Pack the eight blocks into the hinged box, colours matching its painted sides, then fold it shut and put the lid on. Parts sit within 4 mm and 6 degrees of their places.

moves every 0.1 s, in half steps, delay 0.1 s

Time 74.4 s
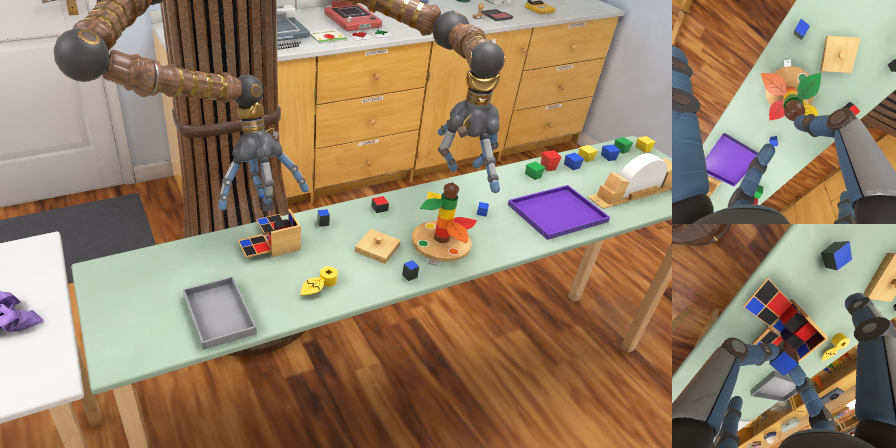C538 R458738583516593466538462416025t500477678i616500677m500522677r384500676e366630556 L590706583500600499405499469047t500533679i646500657m500467678r354500657e587654686

R499548497499502502500e517534503
R502562497e523542504
R503564495499500502500e518546506
R503556495e515540506
R504544493500500500500e511528504
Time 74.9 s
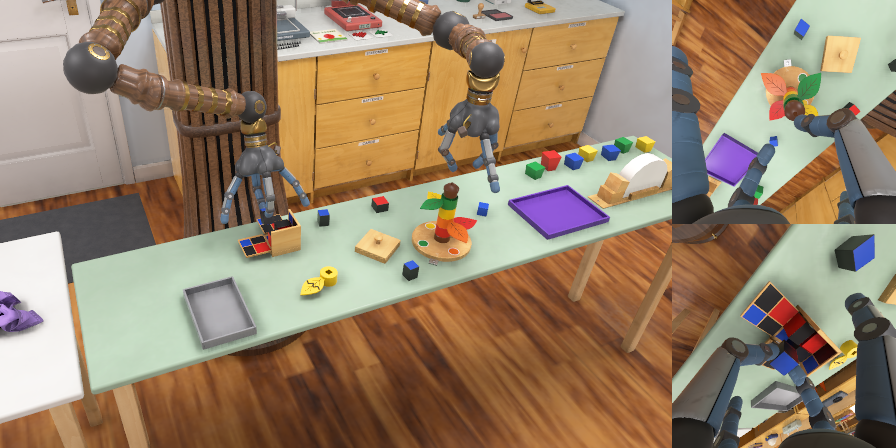C538 R459750582514593465538462415025t500477678i616500677m500522677r384500676e370639557 L590706583500600499405499469047t500533679i646500657m500467678r354500657e587654686

R503530495
R501518498t500505497i499500500m500494497
R500508500t500502499m500498499
Rt500499500i501500500m500501500
Rt500498500i501500500m500501500
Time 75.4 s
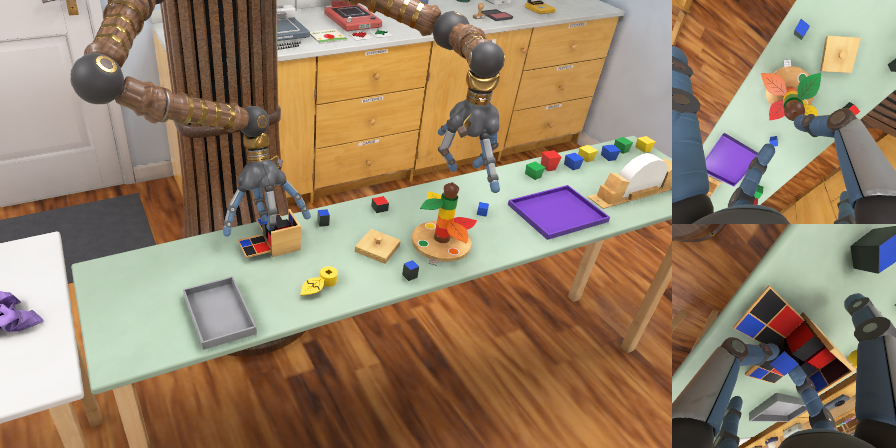C538 R460758580514593465538463415026t500477678i615500677m500522678r384500676e371644558 L590706583500600499405499469047t500533679i646500657m500467678r354500657e587654686

Rt500498500m500502500
Rt500498500m500502500
Rt500498500m500502500
Rt500498500i509500495m500503500r490500495
Rt500498500i516500491r485500492
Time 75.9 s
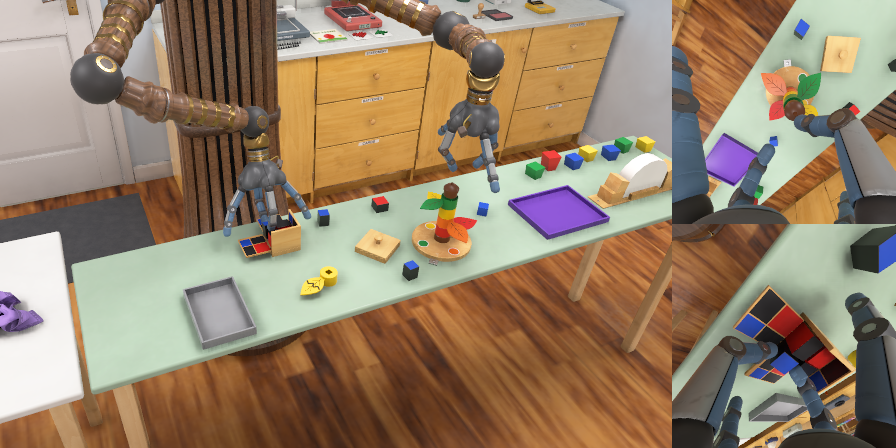C538 R460758580514593465538463415032t500473678i617500677m500525678r384500676e371644558 L590706583500600499405499469047t500533679i646500657m500467678r354500657e587654686

hold
Rr491500495
R496498502
R496496502
R497492501
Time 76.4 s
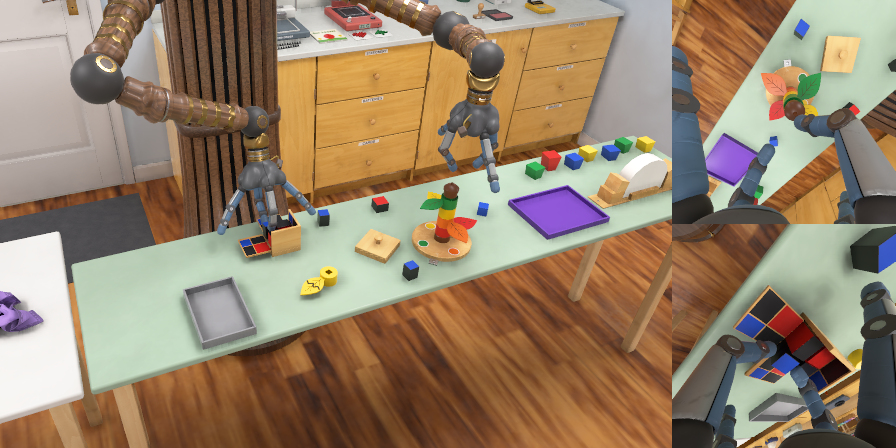C538 R460758580514593465538463415036t500472678i632500668m500527678r368500668e371644558 L590706583500600499405499469047t500533679i646500657m500467678r354500657e587654686

R497488501i505500497m500501501r496500497
R497482501i507500494r493500495
R499480502i509500493m500502501r491500493
R497486501i508500493r492500493
Rt500499501i507500495r494500495
